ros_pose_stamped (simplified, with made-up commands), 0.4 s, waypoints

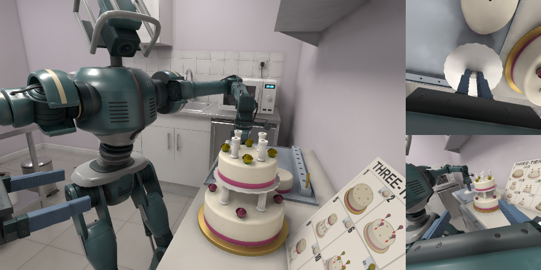R 394 -318 238, 8 99 -9, 100 -8 0, 110. L 380 284 98, 1 0 -100, 37 -93 1, 17. Base. Camera 757 -429 438, -59 75 -30, 77 63 4
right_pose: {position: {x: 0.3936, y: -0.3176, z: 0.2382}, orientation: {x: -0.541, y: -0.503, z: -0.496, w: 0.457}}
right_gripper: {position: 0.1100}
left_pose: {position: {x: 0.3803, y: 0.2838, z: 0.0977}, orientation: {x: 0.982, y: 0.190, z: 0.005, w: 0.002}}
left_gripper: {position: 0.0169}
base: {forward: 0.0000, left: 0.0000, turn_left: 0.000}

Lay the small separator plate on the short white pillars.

right_pose: {position: {x: 0.3937, y: -0.3180, z: 0.2383}, orientation: {x: -0.541, y: -0.503, z: -0.496, w: 0.457}}
left_pose: {position: {x: 0.4221, y: 0.2215, z: 0.2449}, orientation: {x: 0.978, y: 0.208, z: 0.005, w: 0.001}}
left_gripper: {position: 0.0099}
base: {forward: 0.0000, left: 0.0002, turn_left: 0.000}
